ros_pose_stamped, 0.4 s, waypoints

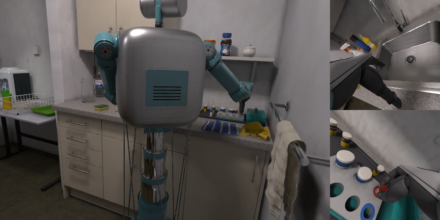R 302 -718 355, 0 0 -100, 80 -60 0, 17, tips 15 29 125, 21 61 126, 4 61 125. L 408 -39 436, 0 0 -100, -100 0 0, 96, tips 15 12 123, 21 -106 124, 4 -106 125. Base. Camera -947 229 706, 93 -27 -25, -26 -96 5
right_pose: {position: {x: 0.3025, y: -0.7183, z: 0.3550}, orientation: {x: -0.894, y: -0.447, z: -0.002, w: 0.001}}
right_gripper: {position: 0.0174}
right_thumb: {thumb_x: 0.0151, thumb_y: 0.0286, thumb_z: 0.1246}
right_index: {index_x: 0.0214, index_y: 0.0614, index_z: 0.1259}
right_middle: {middle_x: 0.0037, middle_y: 0.0607, middle_z: 0.1253}
left_pose: {position: {x: 0.4080, y: -0.0389, z: 0.4363}, orientation: {x: 0.707, y: -0.707, z: 0.000, w: 0.000}}
left_gripper: {position: 0.0960}
left_thumb: {thumb_x: 0.0151, thumb_y: 0.0119, thumb_z: 0.1231}
left_index: {index_x: 0.0212, index_y: -0.1056, index_z: 0.1243}
left_middle: {middle_x: 0.0041, middle_y: -0.1062, middle_z: 0.1253}
base: {forward: 0.0000, left: 0.0000, turn_left: 0.000}

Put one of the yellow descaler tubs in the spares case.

right_pose: {position: {x: 0.3025, y: -0.7183, z: 0.3547}, orientation: {x: -0.894, y: -0.447, z: -0.002, w: 0.001}}
right_gripper: {position: 0.0285}
right_thumb: {thumb_x: 0.0150, thumb_y: 0.0255, thumb_z: 0.1246}
right_index: {index_x: 0.0213, index_y: 0.0683, index_z: 0.1259}
right_middle: {middle_x: 0.0037, middle_y: 0.0687, middle_z: 0.1253}
